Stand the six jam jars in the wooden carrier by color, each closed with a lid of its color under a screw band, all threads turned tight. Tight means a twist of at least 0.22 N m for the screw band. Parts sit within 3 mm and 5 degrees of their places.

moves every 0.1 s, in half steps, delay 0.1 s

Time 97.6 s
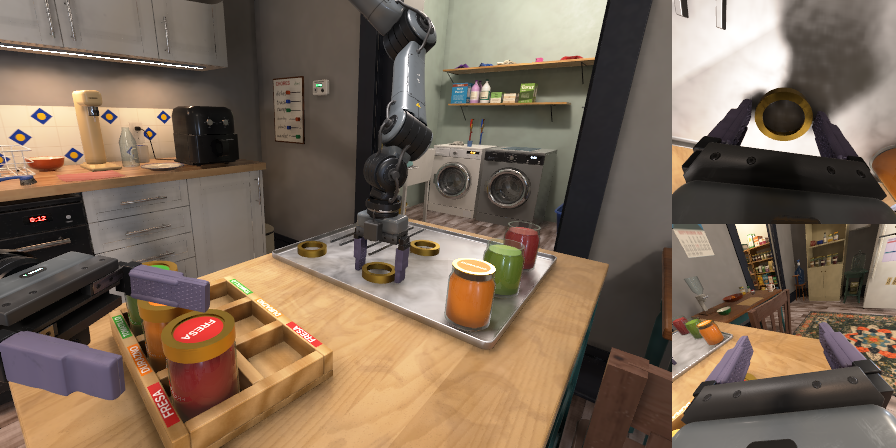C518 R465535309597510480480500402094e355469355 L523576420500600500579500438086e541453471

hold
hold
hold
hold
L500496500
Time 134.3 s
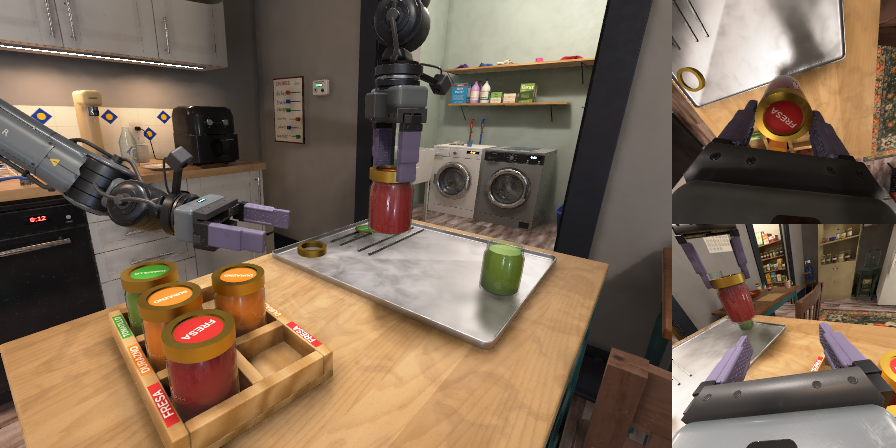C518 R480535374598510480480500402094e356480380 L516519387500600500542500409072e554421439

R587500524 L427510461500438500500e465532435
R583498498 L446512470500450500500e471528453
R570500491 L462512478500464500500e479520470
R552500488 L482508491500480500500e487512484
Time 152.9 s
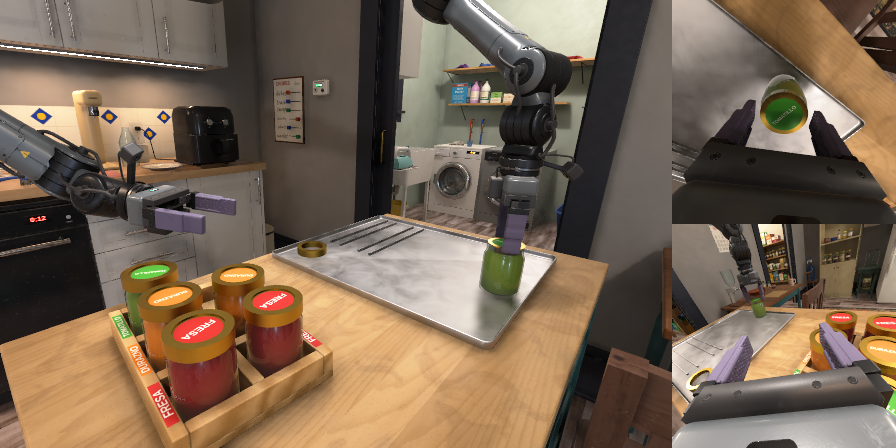C518 R451535388598510481481500402094e333474383 L580553404500600500469500405076e552435453

L490482506
L481470512500498500510
L454478526500486500500e514476549
L426494539500470500500e510482560
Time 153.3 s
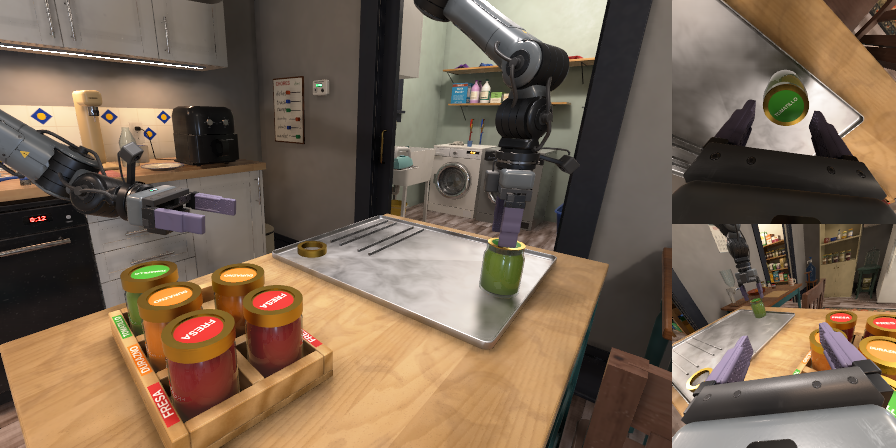C518 R451535388598510481481500402094e333474383 L576548406500600500471500404076e554431460

L412506548500456500500
L410512547500448500500
L410516545500444500500
L410518547500444502500
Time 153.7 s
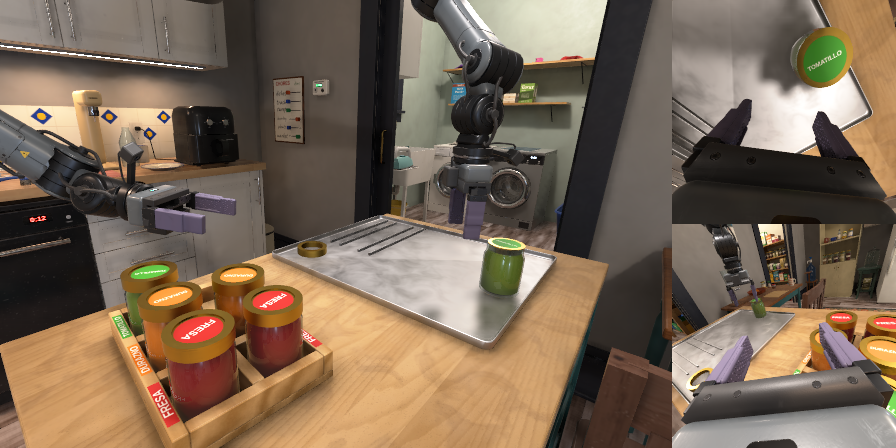C518 R451535388598510481481500402094e333474383 L557550416501600500506500400086e554431472

L410520547500444502500
L412522548500442500500
L410522545500442500500
L410522547500444500500
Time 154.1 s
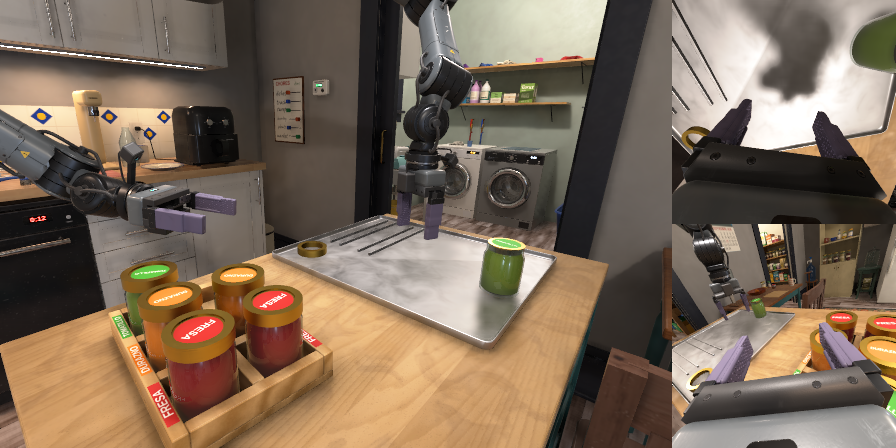C518 R451535388598510481481500402094e333474383 L537555426500600500548500412086e551434480

L412524548500444500500
L412524548500444500500e486520515
L410524547500444502500
L410524545500444502500
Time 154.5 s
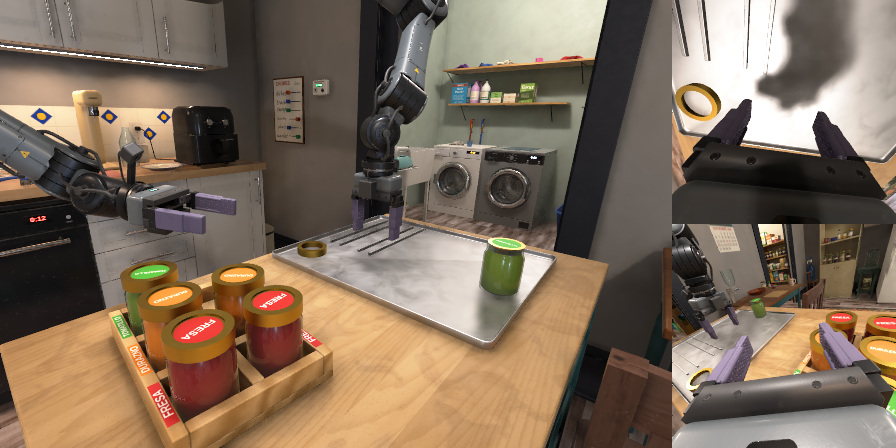C518 R451535388598510481481500402094e333474383 L516560437500600500581500441086e548438484

L412526548500444500500
L412526546500444500500
L419524542500444500500
L429520538500446500500
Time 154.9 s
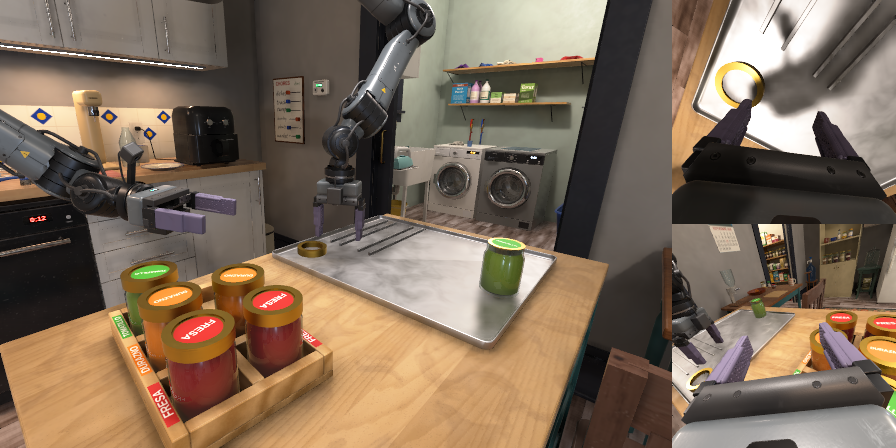C518 R451535388598510481481500402094e333474383 L497565447500600500598500481086e541446488

L443516529500456500500
L460512521500468500500
L481506510500484500500
L495502503
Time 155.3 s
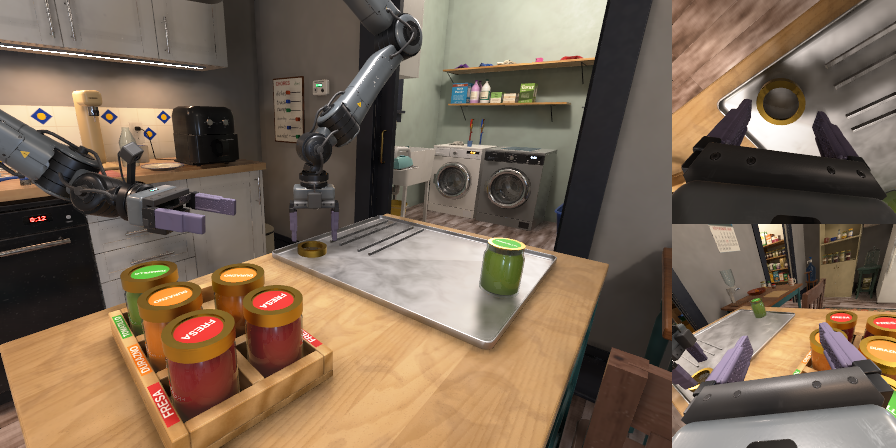C518 R451535388598510481481500402094e333474383 L485569453500600500599500512086e537451491

hold
hold
L500520500e498508491
L500538502e491518485
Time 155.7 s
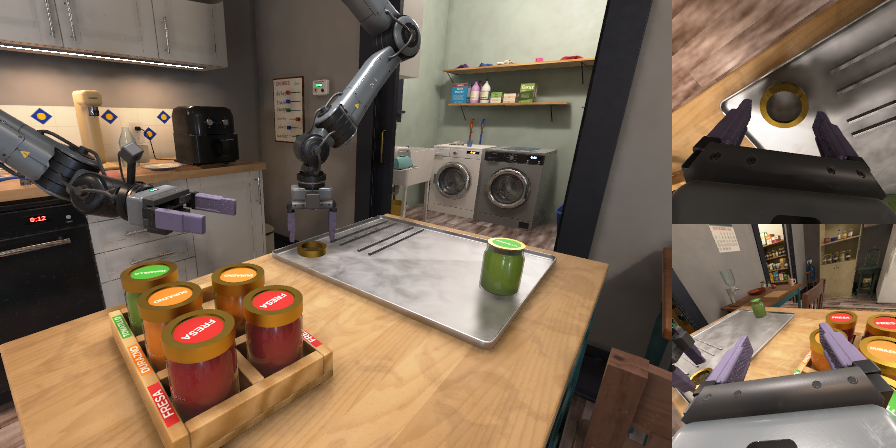C518 R451535388598510481481500402094e333474383 L485569453500600500599500512086e537452490

L500536500
L500524500
L500512500
hold
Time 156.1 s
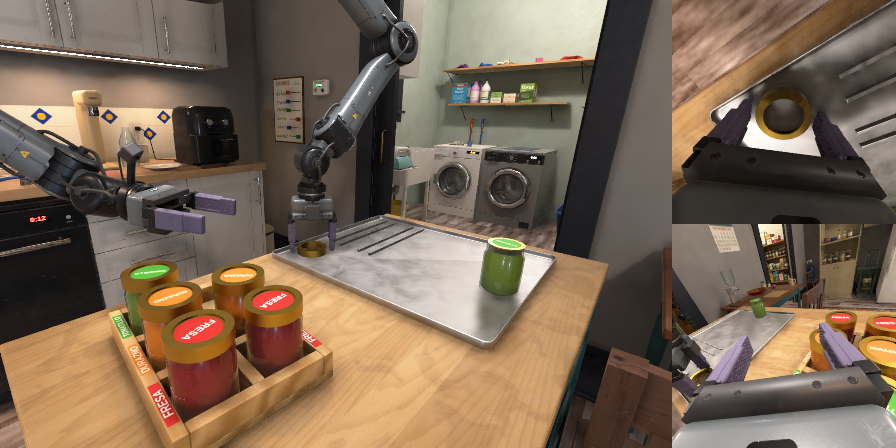C518 R451535388598510481481500402094e333474383 L485576453500600500599500512086e535455488

hold
L500500500498500500474
hold
L500500502
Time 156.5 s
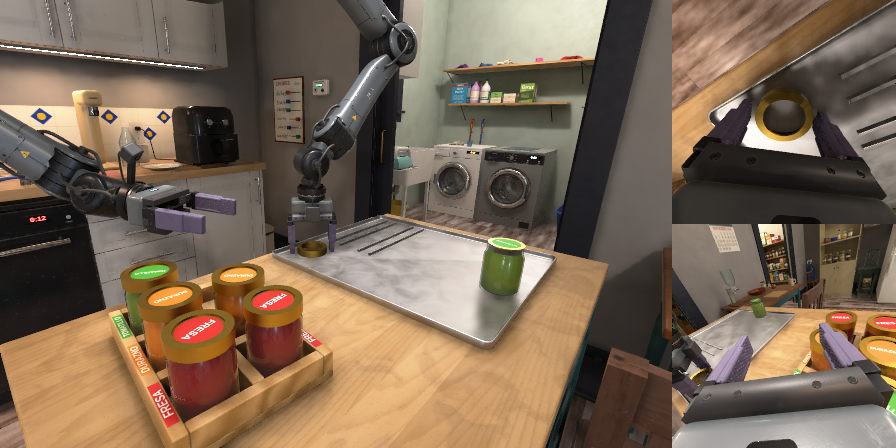C518 R451535388598510481481500402094e333474383 L485577453500600500599500512086e535455488

hold
hold
hold
L500496500
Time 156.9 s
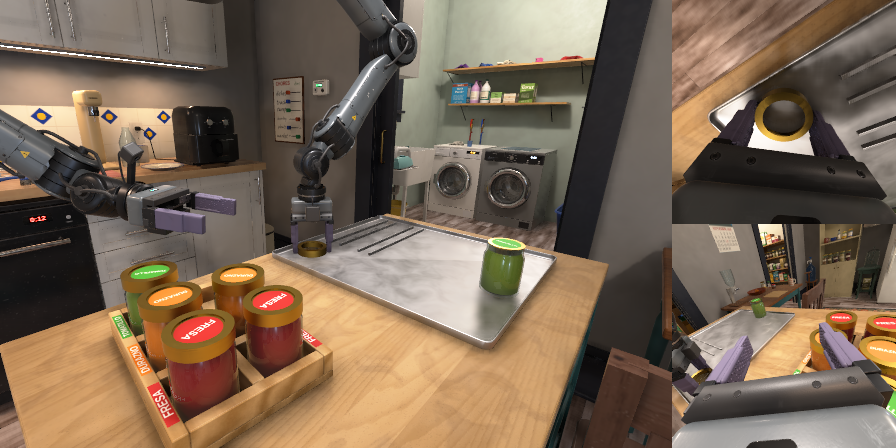C518 R451535388598510481481500402094e333474383 L485577453500600500599500512072e535455489

L502476499
L509458496500498500500
L537450483502490500500
L565450465502482500500
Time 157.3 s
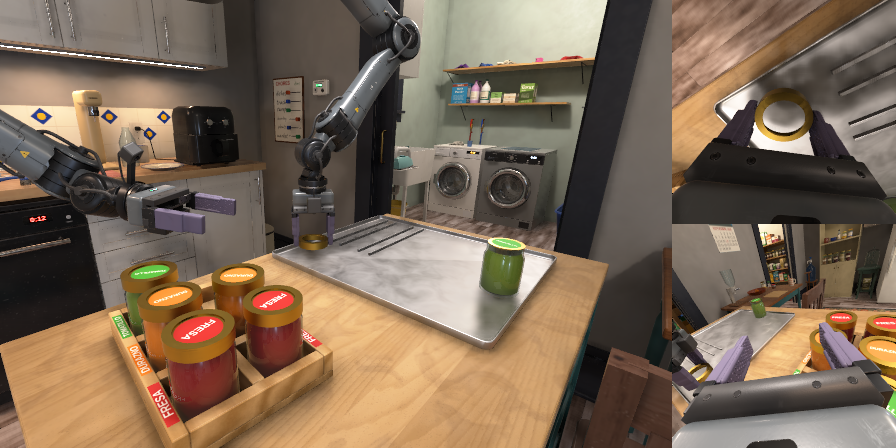C518 R451535388598510481481500402094e333474383 L488569452500600500599500515072e538449490

L582456455500476500500
L588464454500472500500
L590468453500468500500
L593470451500468500500e524470486
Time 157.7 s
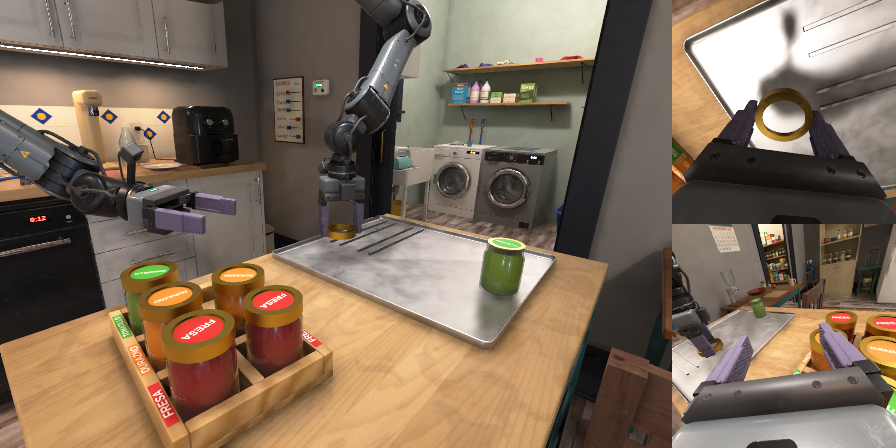C518 R451535388598510481481500402094e333474383 L508560441500600500593500536072e544441490

L593474451500468500500
L593476449500468500500
L592478453500468500500
L592478453500468500500
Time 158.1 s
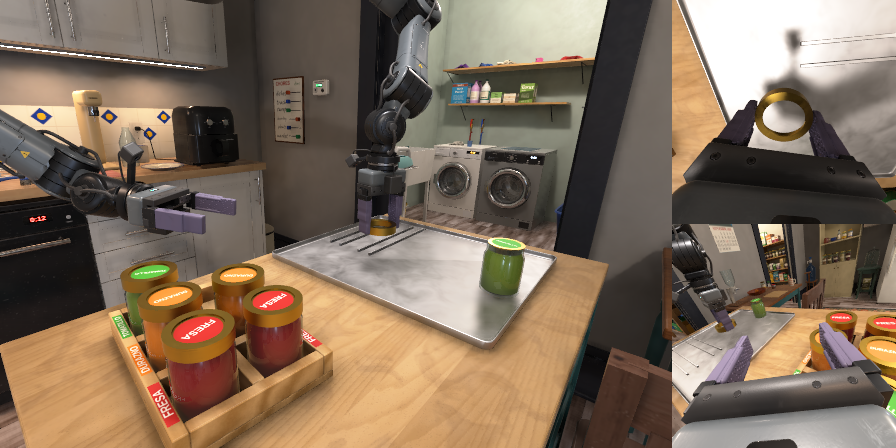C518 R451535388598510481481500402094e333474383 L529554431500600500582500558072e548437487

L593480451500468500500
L591480449500468498500
L593482449500468498500
L593484449500468500500
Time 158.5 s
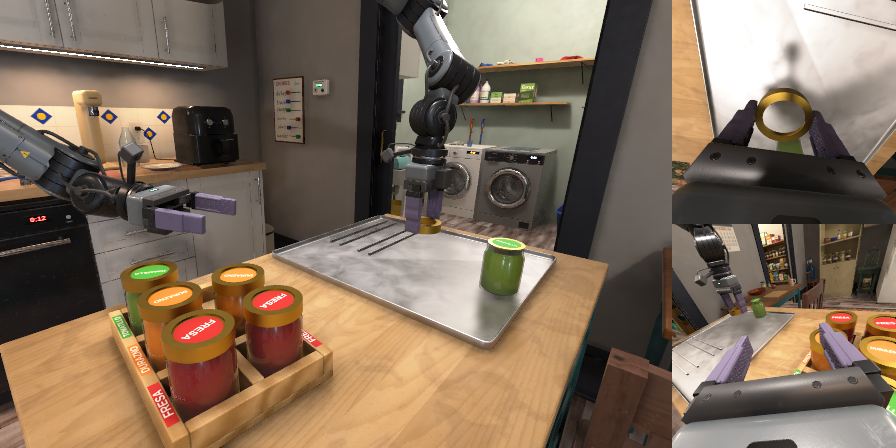C518 R451535388598510481481500402094e333474383 L550550420500600500564500576072e549437481

L593484451500468500500
L591486451500468500500e505508446
L586490454500468500500
L578494460500470498500
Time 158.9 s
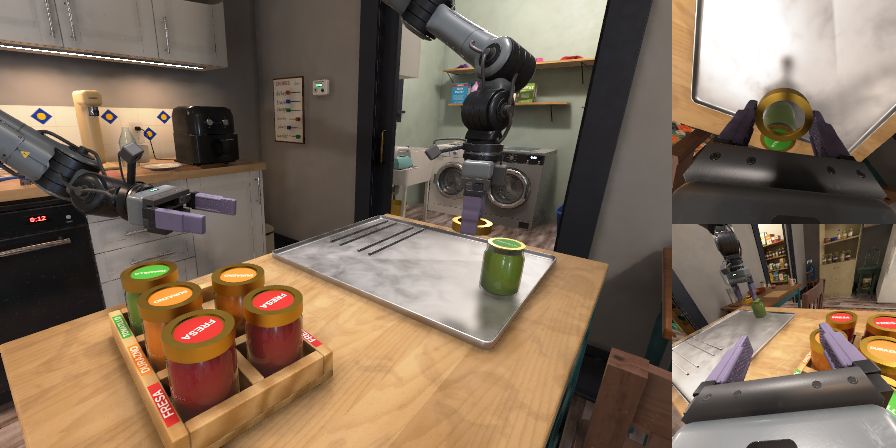C518 R451535388598510481481500402094e333474383 L570547409500600500543500590072e550439469

L559502470500476498500
L538508479500482500500
L519506490
L507502498500498498500
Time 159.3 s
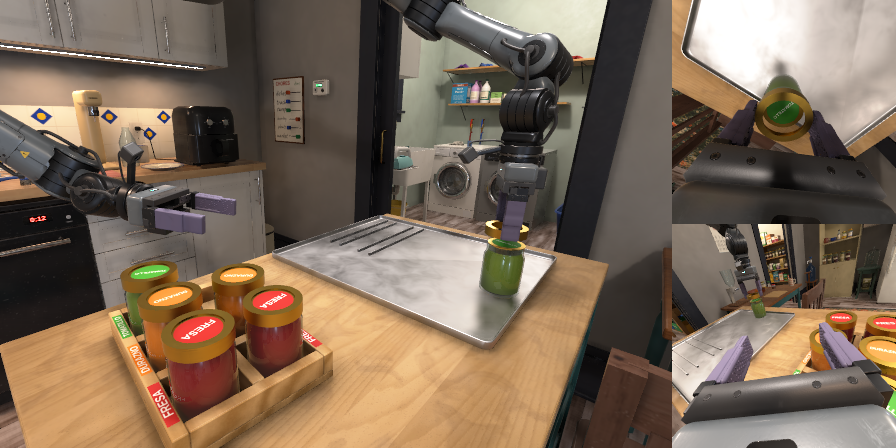C518 R451535388598510481481500402094e333474383 L579548404499600500530500595072e549442460

hold
hold
L500508500
L500516500
